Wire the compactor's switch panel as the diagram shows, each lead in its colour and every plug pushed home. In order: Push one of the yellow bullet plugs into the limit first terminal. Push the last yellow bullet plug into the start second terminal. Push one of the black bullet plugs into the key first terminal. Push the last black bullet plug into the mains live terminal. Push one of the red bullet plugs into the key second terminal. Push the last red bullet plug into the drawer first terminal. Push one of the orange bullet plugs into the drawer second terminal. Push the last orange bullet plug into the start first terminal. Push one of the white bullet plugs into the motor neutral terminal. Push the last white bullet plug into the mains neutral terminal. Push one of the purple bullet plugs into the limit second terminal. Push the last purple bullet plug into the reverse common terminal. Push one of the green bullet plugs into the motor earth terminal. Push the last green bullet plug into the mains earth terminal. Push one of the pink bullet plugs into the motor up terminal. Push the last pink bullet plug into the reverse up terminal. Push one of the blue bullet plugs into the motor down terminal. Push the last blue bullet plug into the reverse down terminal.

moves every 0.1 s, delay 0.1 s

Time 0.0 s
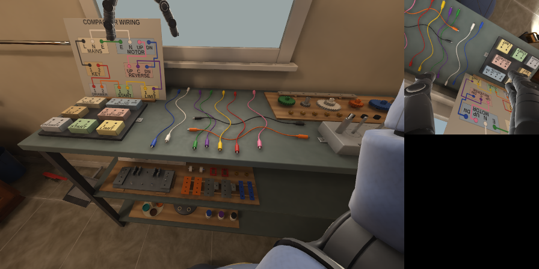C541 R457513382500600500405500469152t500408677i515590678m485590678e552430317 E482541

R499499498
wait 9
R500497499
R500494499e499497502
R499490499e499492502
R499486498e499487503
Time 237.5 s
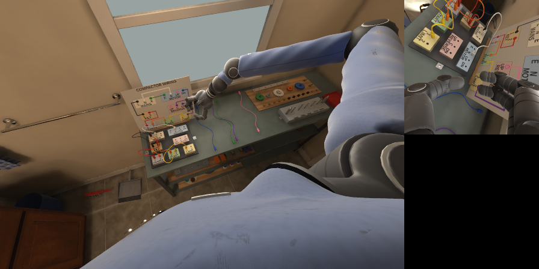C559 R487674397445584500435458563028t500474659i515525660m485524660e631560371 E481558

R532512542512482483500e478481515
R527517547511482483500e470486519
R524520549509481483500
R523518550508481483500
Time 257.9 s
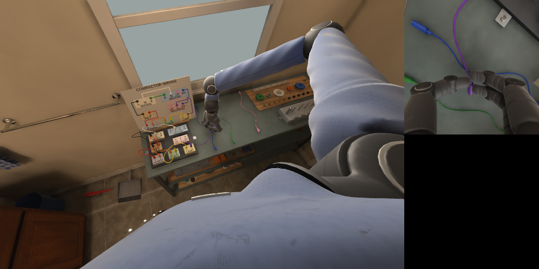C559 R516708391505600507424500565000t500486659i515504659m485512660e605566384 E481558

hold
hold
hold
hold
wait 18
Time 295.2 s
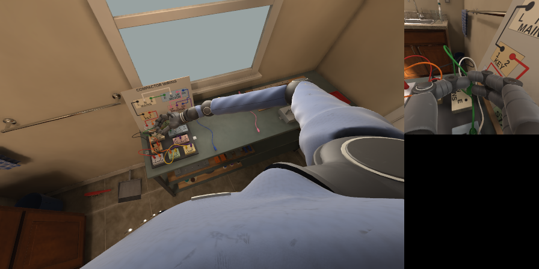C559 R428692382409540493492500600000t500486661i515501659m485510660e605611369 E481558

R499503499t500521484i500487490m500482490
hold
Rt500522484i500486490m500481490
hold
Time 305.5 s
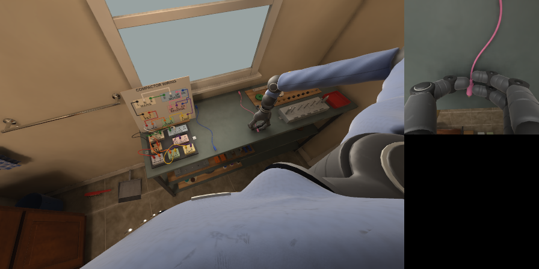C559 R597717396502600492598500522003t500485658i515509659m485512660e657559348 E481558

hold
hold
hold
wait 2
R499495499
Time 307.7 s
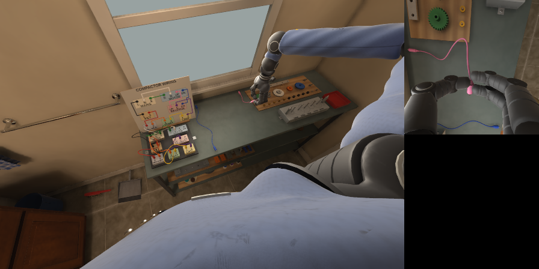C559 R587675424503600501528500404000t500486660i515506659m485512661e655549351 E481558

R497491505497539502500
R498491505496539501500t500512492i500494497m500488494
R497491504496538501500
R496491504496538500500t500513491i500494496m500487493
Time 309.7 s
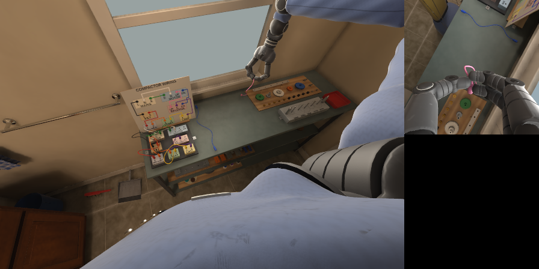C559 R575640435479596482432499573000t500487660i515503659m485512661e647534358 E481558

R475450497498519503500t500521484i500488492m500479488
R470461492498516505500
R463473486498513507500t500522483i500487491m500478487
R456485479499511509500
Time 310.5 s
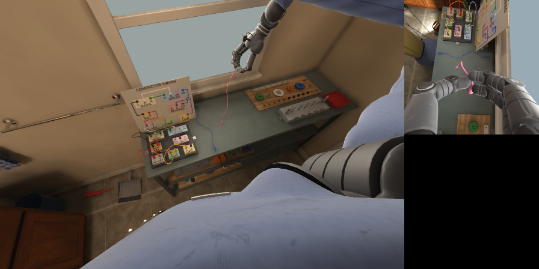C559 R543619424456589492467493594000t500487660i515503659m485512661e655535351 E481558

R458529476499507512500e510520491
R461536478499507513500e510523491
R462541478499507513500
R463543478499507513500
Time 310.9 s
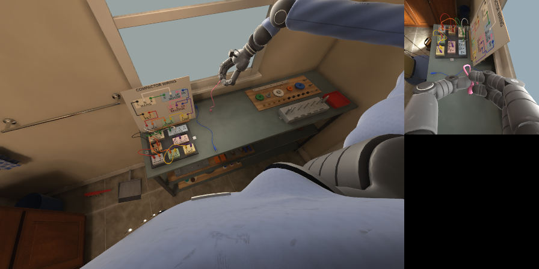C559 R527630416443582495478490597000t500487660i515503659m485512661e658543348 E481558

R463543478499507513500
R464543478499507513500
R463544477499507513500e497525502
R463544478499507513500e493527505
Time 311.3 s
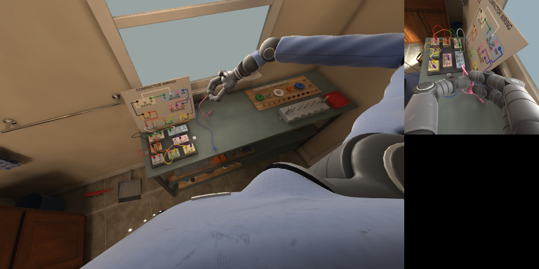C559 R510648407430571499490490599000t500487660i515503659m485512661e658554348 E481558

R463543479498506512500
R462543478498506512500
R461540478498506513500
R457535478497506513500e480539511
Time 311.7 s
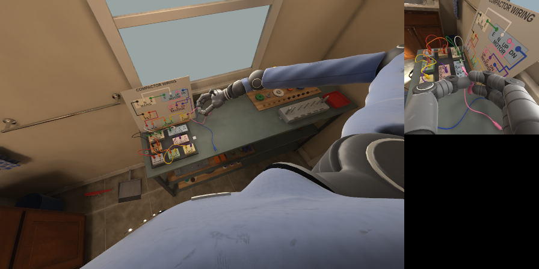C559 R492668398418557504501494600000t500487660i515503659m485512661e653566352 E481558

R454529479497505512500e475539513
R452522482499504510500e472539513
R452519483499504508500e470537513
R460518489e472530512
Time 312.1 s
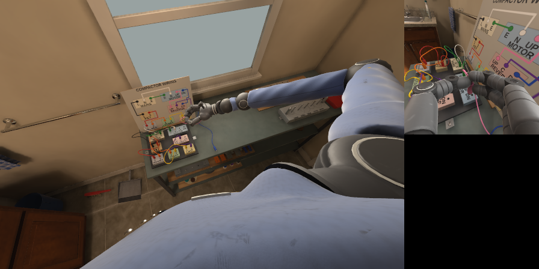C559 R472678390410543508508499600000t500487660i515503659m485512661e642582358 E481558

R470518496500501502500e476523510
R481520502e481518507
R489520507e485514505
R493519508e487512504
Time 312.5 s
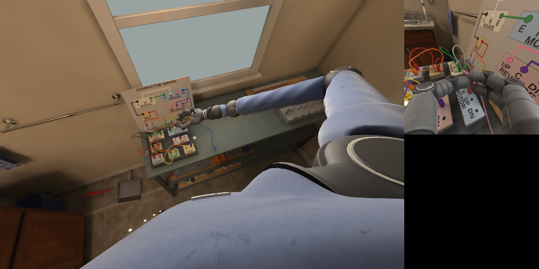C559 R461687390409541508509501600000t500487660i515503659m485512661e632592362 E481558

R493516507e490510503
R495512505e492508502
R497507503e495505501
R498503500e497502501
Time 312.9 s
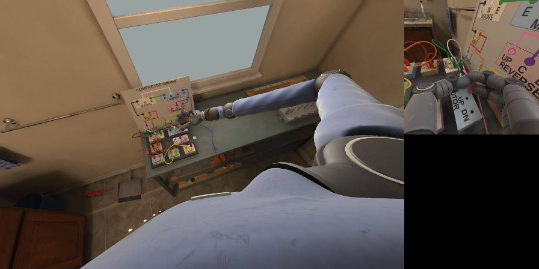C559 R459693393409541508509500600000t500487660i515503659m485512661e627597364 E481558

R499500499
hold
hold
R500505495
R500511492
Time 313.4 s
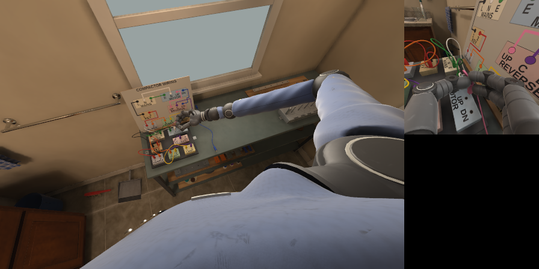C559 R459694394409541509510500600000t500487660i515503658m485512661e626597364 E481558

R499511493
R498505498501501500500
R497504499
R497504499
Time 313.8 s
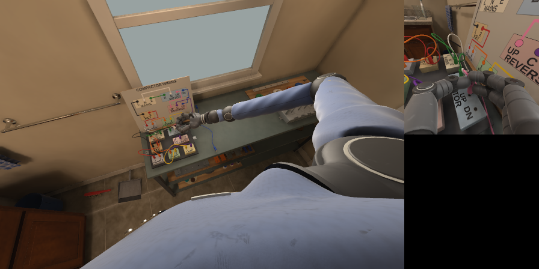C559 R459698392409541509510500600000t500487660i515503658m485512661e625600363 E481558

R499506498
R502508498
R505509497
R507509496
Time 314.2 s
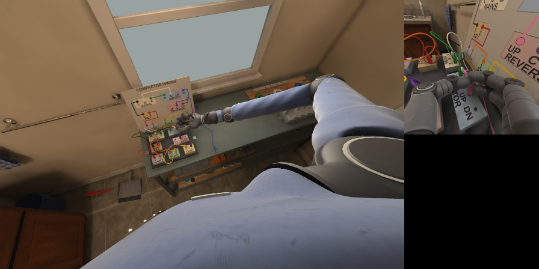C559 R458700392409541510510499599000t500487660i515503658m485511661e624601364 E481558

R509512496
R509514496e502502498
R506511496
R505511497499500499500
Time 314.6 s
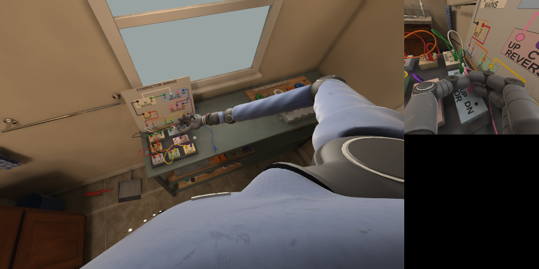C559 R460701392409540510510499599000t500487660i515503658m485512662e626601363 E481558

hold
hold
R502505498t500520485i500490493m500480488
R500501498t500507493i500503498m500492493
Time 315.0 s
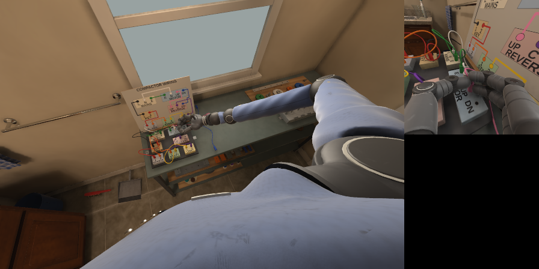C558 R460701392409539510510499599000t500487660i515502658m485512662e626601364 E481558

Rt500493497i500516501m500507497
R500500498t500487500i500521502m500512498
R501500498t500486501i500522504m500513499
Rt500491501i500511502m500508501
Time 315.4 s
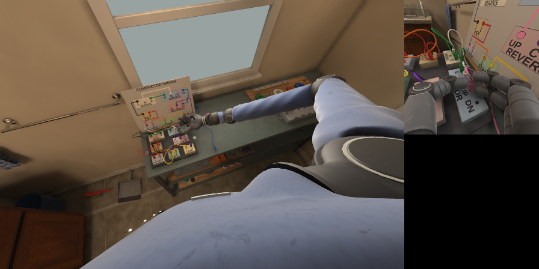C559 R461701391409541509510500599012t500481658i515515658m485517659e626601363 E481558

Rt500498499i500503500
Ri500499500
hold
hold
R501496499
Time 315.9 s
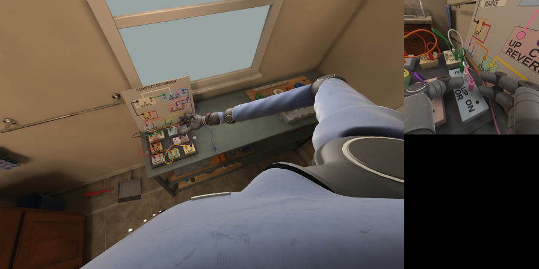C559 R461701391409541509510500599028t500474658i515524660m485525660e626601363 E481558

R504491499
R508483499
R511476498
R514467498500499499500e519476497
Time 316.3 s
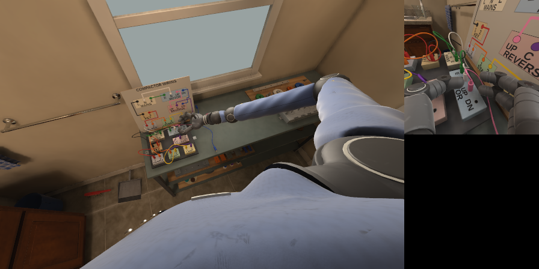C559 R462698391409540509510500599028t500474658i515524660m485525660e629599362 E481558

R516461500501499497500e521468498
R520464506503498493500
R524473513505496488500
R531485521507494481500
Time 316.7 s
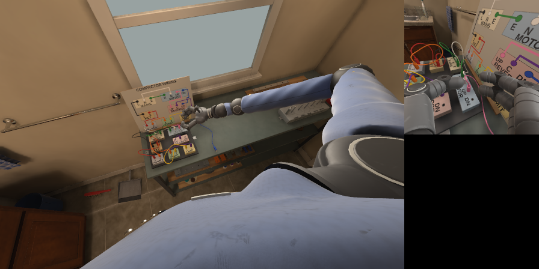C559 R470684392411545509509497600028t500474658i515524660m485525660e637587360 E481558

R537496527509492475500e501457511
R541501531509490471500e491458517
R542504532509489469500e481461522
R539507533508488467500e468463529
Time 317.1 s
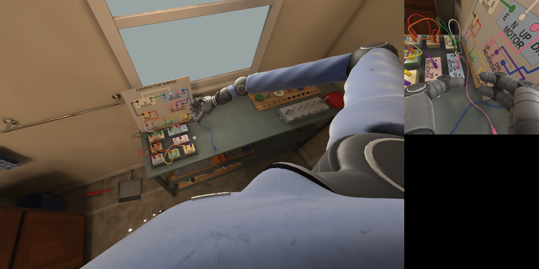C559 R485681403429570508495484599028t500474658i515524660m485525660e638570364 E481558

R533509532507486466500
R526511532505485465500e441482538
R520514531504485465500e434503536
R515518527502485468500e428509534
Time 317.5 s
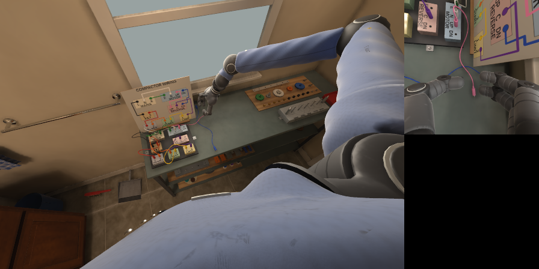C559 R501687417465594506468482593028t500474658i515524660m485525660e623558376 E481558

R510522522501487472500e426503531
R505526515500491479500
R502529508500494486500m500499500
R500530502
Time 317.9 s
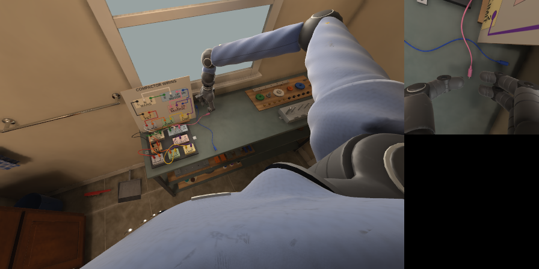C559 R507695426498600505448495586028t500474658i515524660m485525660e597560387 E481558

R499528499501499497500
R499522498
R498514499e491508501
R498506499
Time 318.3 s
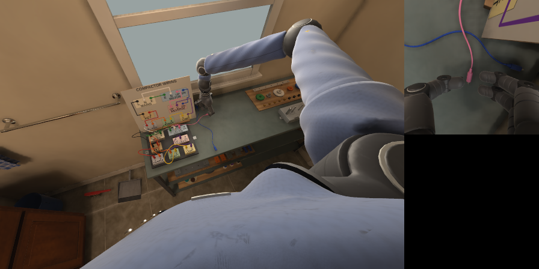C559 R508708427507600504445500583027t500474658i515524660m485524660e589567389 E481558

hold
hold
hold
hold
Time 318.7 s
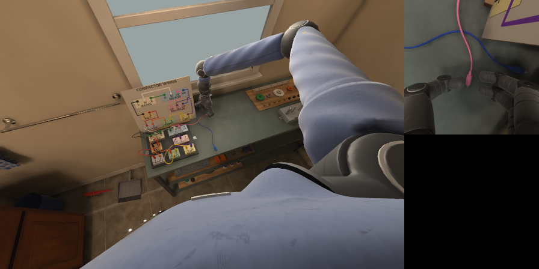C559 R508710427507600505445500583027t500474658i515524660m485524660e588567389 E481558

hold
R498504495500499500500t500505500i500495500m500495500
R498508492500498500500
R498506493500498500500i500495500m500495500
R499501497t500503500i500495500m500495500
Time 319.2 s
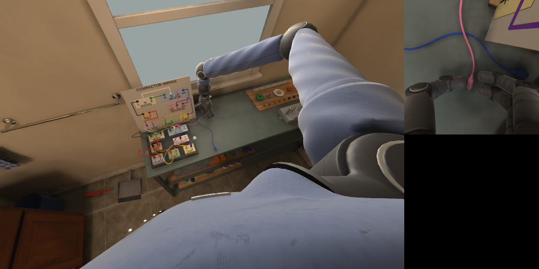C559 R507713426507600505443500582019t500478658i515520660m485520660e588569389 E481558

R499505499t500503500i500495500m500495500
R500510499t500503500i500495500m500495500
R499508499500501500500t500503500i500495500m500495500
R499502499501502500500t500504500i500495500m500495500
